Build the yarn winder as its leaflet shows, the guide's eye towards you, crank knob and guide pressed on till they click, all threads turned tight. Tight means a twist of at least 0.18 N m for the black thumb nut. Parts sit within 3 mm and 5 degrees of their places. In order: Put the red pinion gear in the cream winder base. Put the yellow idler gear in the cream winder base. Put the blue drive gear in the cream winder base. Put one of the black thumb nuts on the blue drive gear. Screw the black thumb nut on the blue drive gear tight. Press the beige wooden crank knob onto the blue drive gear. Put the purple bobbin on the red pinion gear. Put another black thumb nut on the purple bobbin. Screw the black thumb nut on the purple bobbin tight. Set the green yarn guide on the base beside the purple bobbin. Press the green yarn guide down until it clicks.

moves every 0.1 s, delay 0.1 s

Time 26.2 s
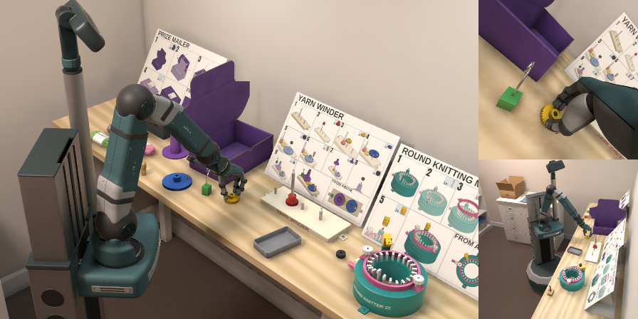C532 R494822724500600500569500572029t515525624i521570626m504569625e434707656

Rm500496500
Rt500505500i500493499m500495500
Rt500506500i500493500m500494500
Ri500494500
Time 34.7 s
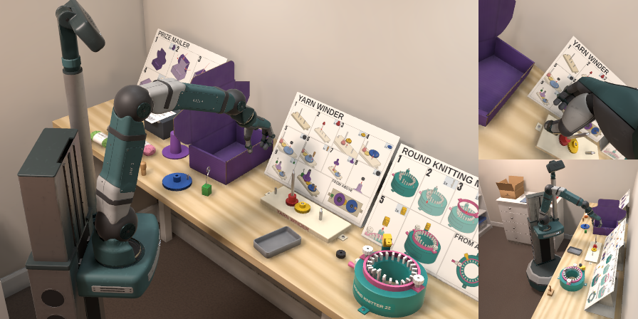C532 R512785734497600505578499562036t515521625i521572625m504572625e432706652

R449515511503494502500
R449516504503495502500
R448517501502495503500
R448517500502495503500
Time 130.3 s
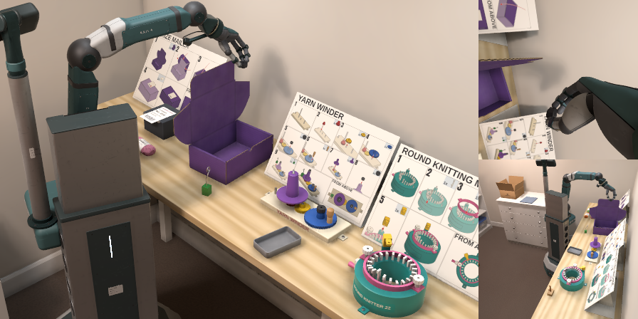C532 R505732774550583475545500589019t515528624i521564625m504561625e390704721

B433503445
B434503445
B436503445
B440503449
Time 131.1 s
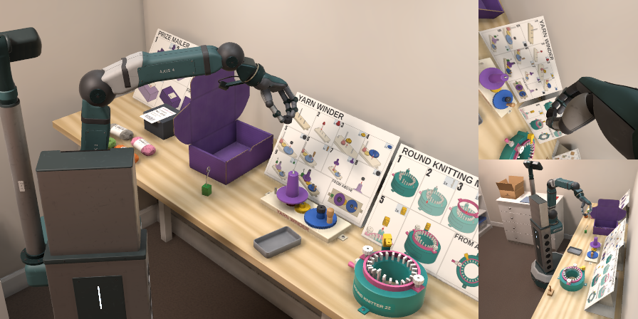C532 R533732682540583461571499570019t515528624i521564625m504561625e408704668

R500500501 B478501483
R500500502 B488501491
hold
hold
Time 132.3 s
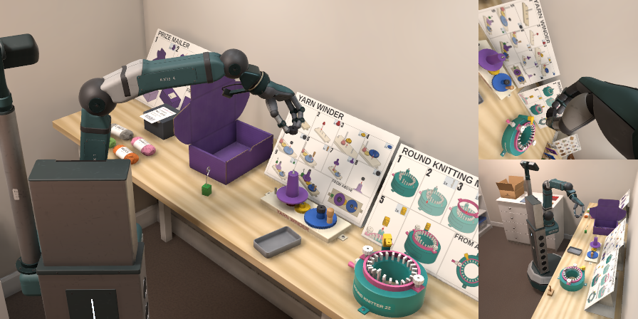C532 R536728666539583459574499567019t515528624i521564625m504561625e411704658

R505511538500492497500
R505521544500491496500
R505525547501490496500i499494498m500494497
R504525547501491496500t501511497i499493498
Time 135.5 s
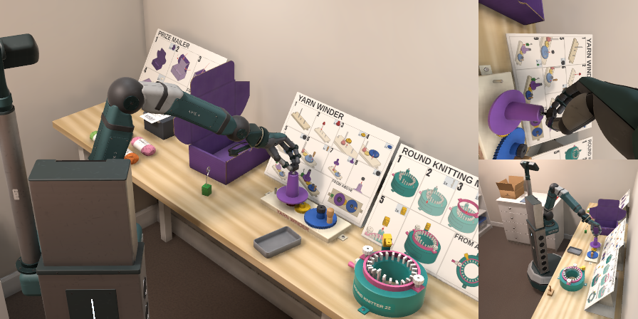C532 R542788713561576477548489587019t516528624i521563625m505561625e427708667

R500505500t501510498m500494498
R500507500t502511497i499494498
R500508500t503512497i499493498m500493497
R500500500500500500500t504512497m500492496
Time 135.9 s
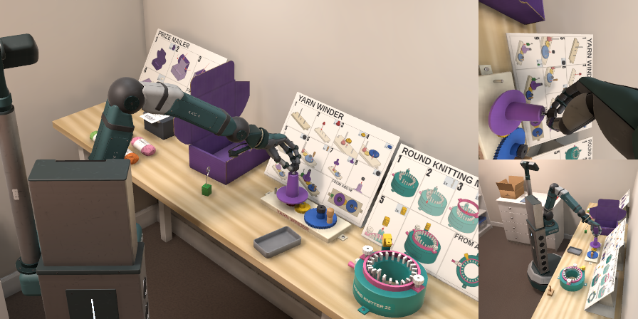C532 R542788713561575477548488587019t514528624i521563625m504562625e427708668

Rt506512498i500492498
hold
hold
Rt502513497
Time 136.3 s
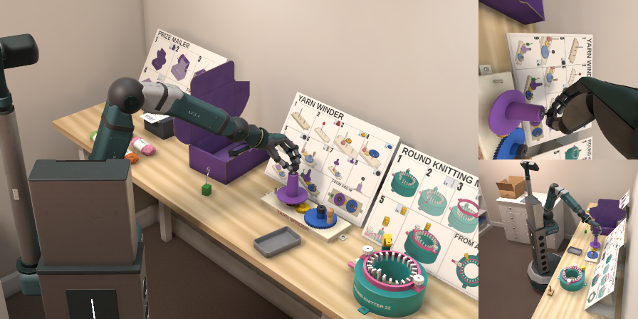C532 R542788713562575477547488587018t516528624i521563625m504561625e427708667

hold
R500501500500500501500
R500499500
R500497500
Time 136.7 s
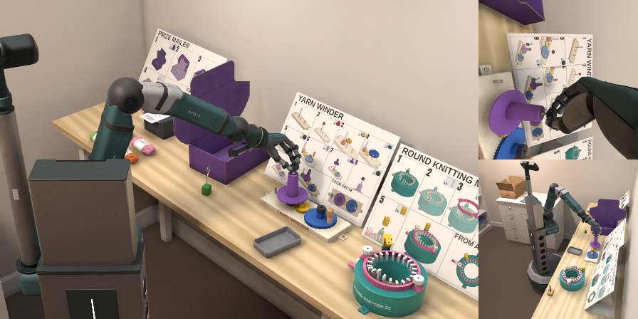C532 R542788713561576477548488587018t516528624i521563625m504561625e427708667

R500496500t501511497i499494498m501493497
R500497500t500508498i499496499m501494498
R500498500
hold
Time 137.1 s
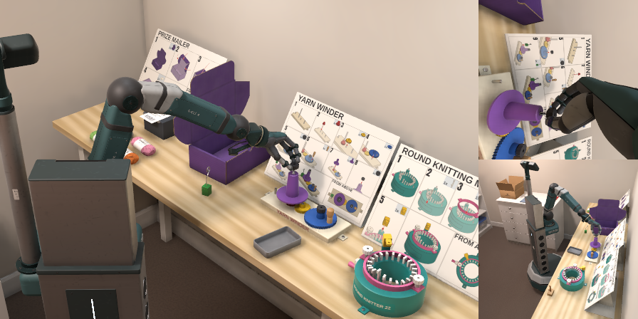C532 R542787713561576477548488587019t517528624i521563625m504561625e426708667

hold
hold
R500501500
R499502499499500500500
R498503499499499500500
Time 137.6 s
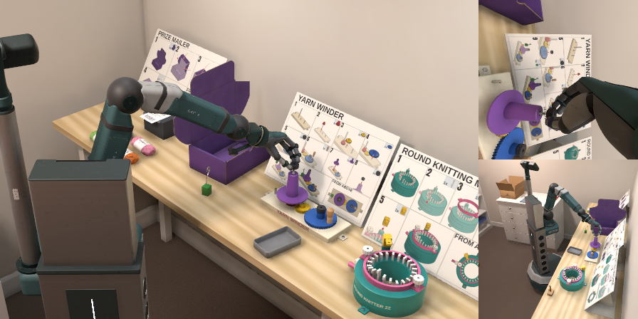C532 R542787713561576477548488587019t517528625i521563625m504561625e426708667

R499503500
R500503500t499509497m500495497
R500504500
R500505500
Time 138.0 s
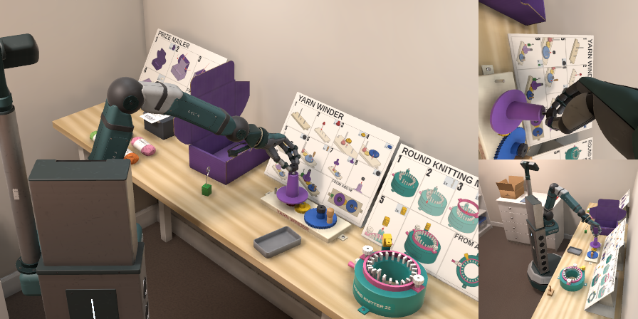C532 R541788713561575476547489588019t516528624i521563625m504561625e426708667

R500505500
R500504500
hold
hold
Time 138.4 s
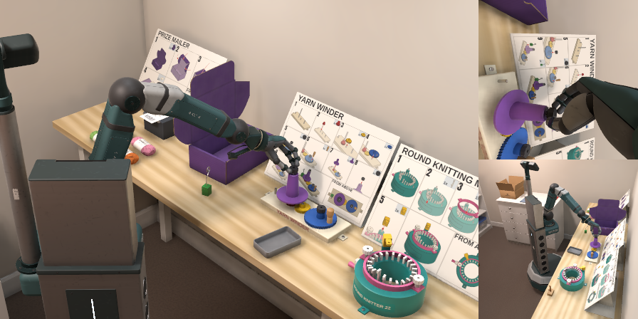C532 R541790713561576476547489588019t516528624i521564625m504561625e427708668

Rt500507499m501495498
Rt500502499i500498499m500498499
Rt500499500i500501500m500501500
Rt500497500i500503500m500503500
Rt500495500i500505500m500506500
Rt500491500i500510500m500511500
Rt500495500i500508500
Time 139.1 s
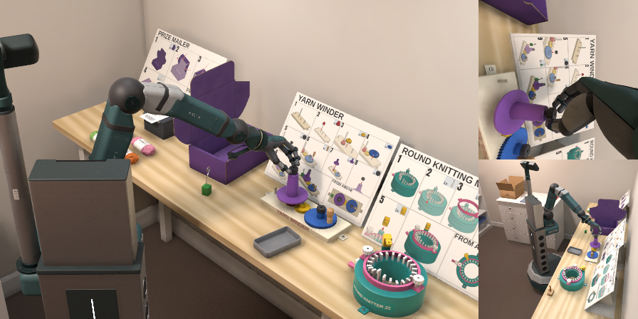C532 R541790713561575476547489588027t515524624i521567625m504565625e427708668

Ri500504500
Rm500503500
R501501500500501504500
R502502500501503508500
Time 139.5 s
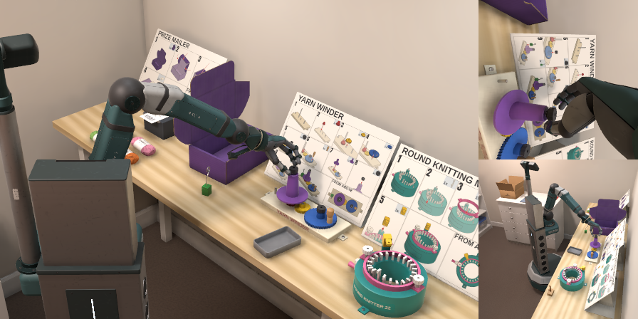C532 R541790713561576476547490587038t515520624i521573625m504573625e427708668

R504503500502505512500
R504502500503507514500
R504502499504509515500
R503501499506511514500
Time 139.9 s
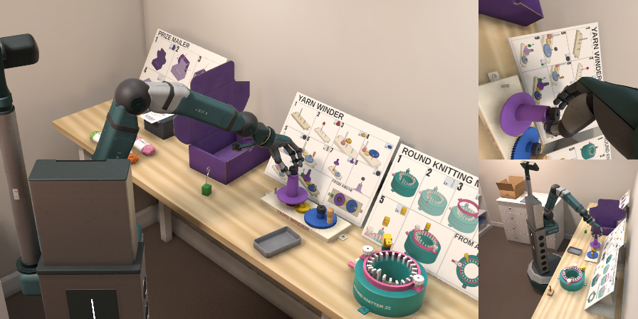C532 R542792713546585474555496584038t515520624i521573625m504573625e431709669

R503500500507512512500
R503499500508513510500
R503499499509514509500
R502499499509514508500
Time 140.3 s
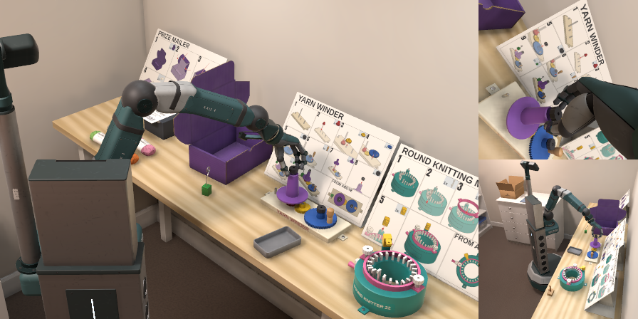C532 R542792713525594477569499572038t515520624i521573625m504573625e435711670

R502499499509514507500
R502499498509514506500
R502499498509514506500
R502499498508514505500
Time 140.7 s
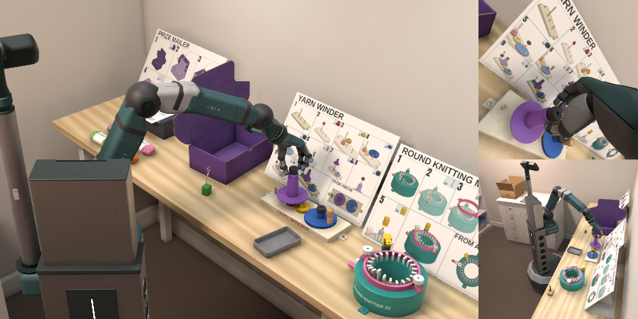C532 R543792713510599487583499555038t515520624i521573625m504573625e437712670

R507501500506510504500
R511502503504506502500
R510502510503503501500
R506501516503502501500t500503500
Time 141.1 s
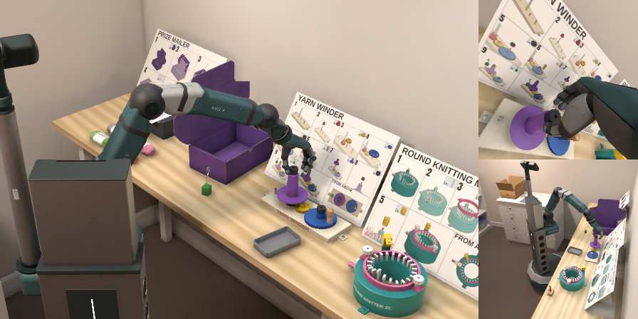C532 R545792714502600496591500541043t515515624i521573625m504573625e440714671

R510501515503502501500t501508500
R516501509503503500500t501511500
R518500498502504500500t499513499
R517500489501504500500t496512499
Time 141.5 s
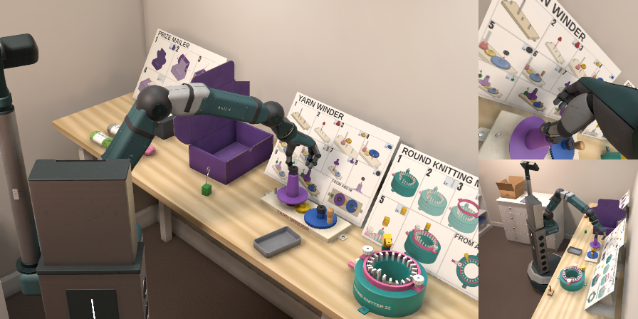C532 R549792719500600499593500537044t519514625i521573625m504573625e444716673

R510501483500503500500t493508499
R501501480500503499500t491501500
R492501483t493497500
R486500490t496494501
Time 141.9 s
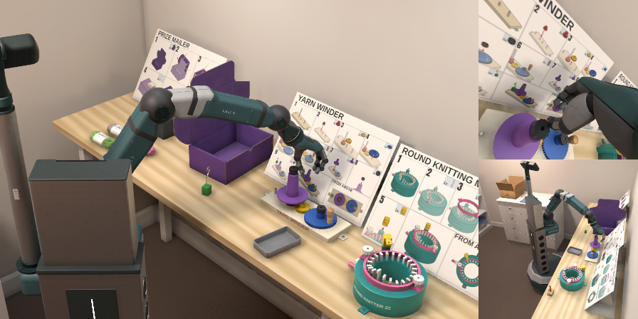C532 R554792712500600501595500531029t515529623i521573625m504573625e446717672

R485500500499499500500t499493501
R485500509500497500500t501493501
R490500516500496500500t504494501
R496500521500496500500t509495501
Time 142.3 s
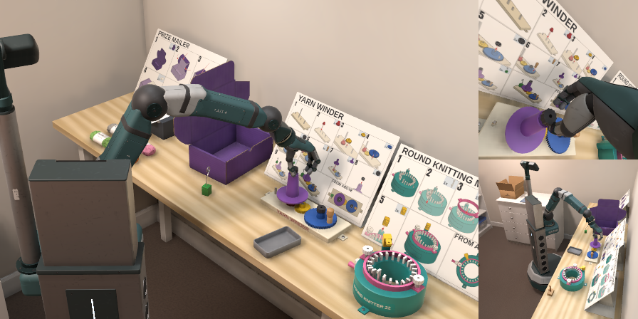C532 R547792712501600500594499534038t505520624i521573625m504573625e441714670

R505500520t512501501
R513500514500499500500t513508500
R518500502500501500500t508512499
R518500492500502500500t503513498
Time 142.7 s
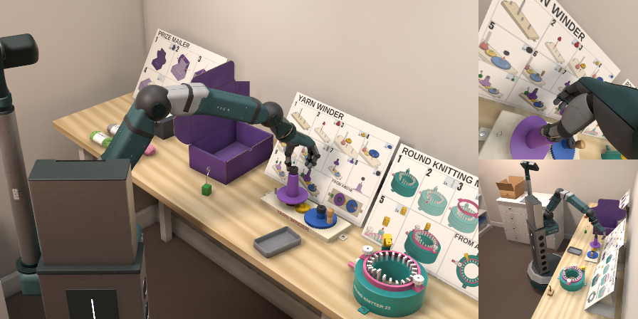C532 R548792719500600500593500537048t517511625i521573625m504573625e444716673

R512500484500503500500t497511499
R505501480500503500500t495506499
R496501481500503500500t490499501
R487502487t491493501
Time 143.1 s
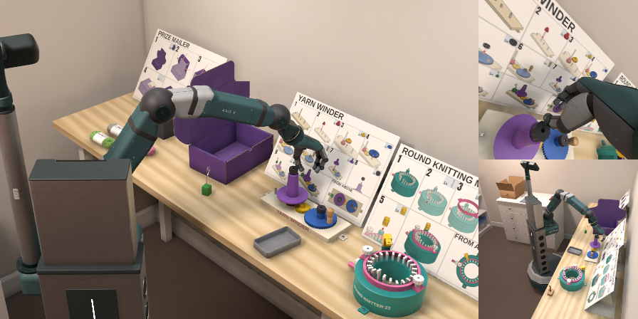C532 R554792712500600500595500532027t523531622i521573625m504573625e447718672

R483502498500499500500t492490502
R483501507500497500500t496488502
R487501515500496500500t500488502
R493500521500496500500t505490502
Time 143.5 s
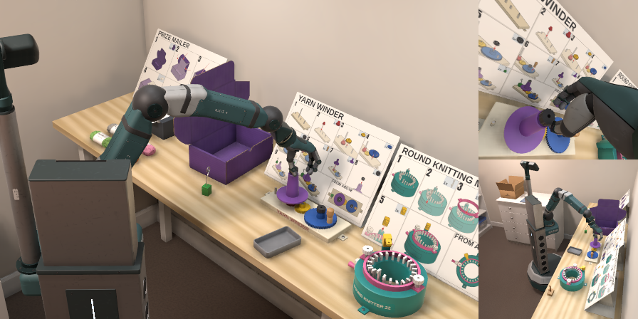C532 R548792712500600500594500533036t506523623i521573625m504573625e442715670

R503501520500497500500t510496501
R512501515t512504501
R517501504t509510500
R518501494500502499500t504514500
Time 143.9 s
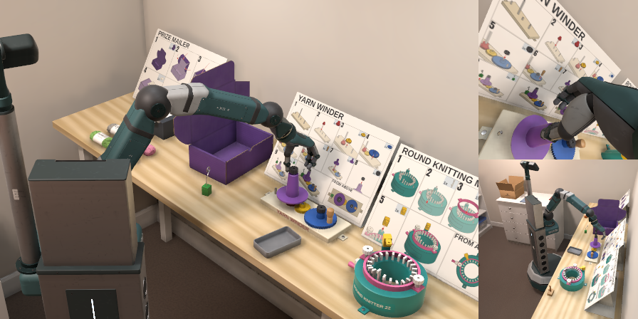C532 R549793719500600500593500537050t517508625i521573625m504573625e444716673

R514500486500503499500t499515499
R508500481500503500500t495511499
R499501479500503500500t492504500
R490502484t490496501
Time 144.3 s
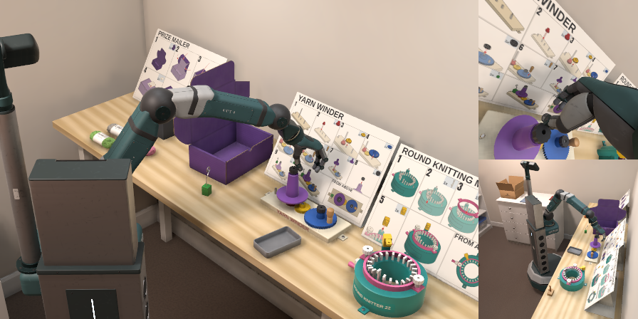C532 R554792714500600500595500533030t526528623i521573625m504573625e447718672

R489502493t489493501
Rt491490501
Rt494490501
R500500499500500500500t499494501
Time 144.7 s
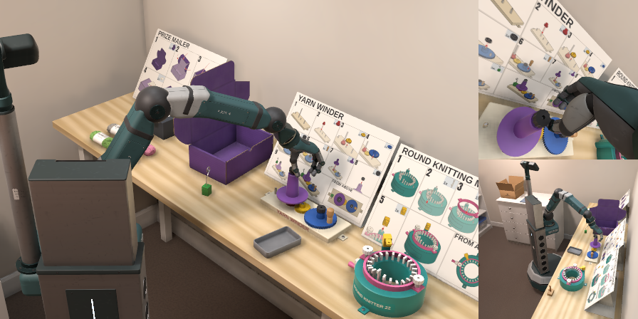C532 R551793710500600500595500531035t512524624i521573625m504573625e444716670

Rt503498500
Rt504500500
R501500500
hold
Rt501500500
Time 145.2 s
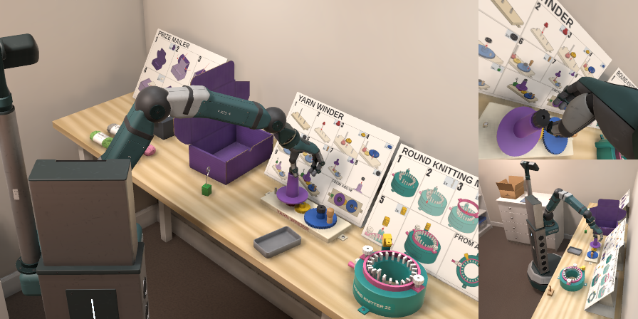C532 R551793709500600500595500531038t514520624i521573625m504573625e444716670

hold
Rt501500500
hold
Rt502500500
R496500502
R488500505500498500500t502501500
R484500509500497500500
R488499514500497500500
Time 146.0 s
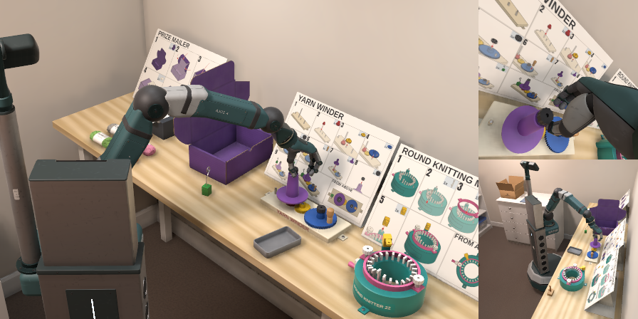C532 R548793710500600500594500533037t512521624i521573625m504573625e442715670

R496500517500497500500t506500501
R502500517t508504500
R507500515501499500500t507507500
R512500510t505510499
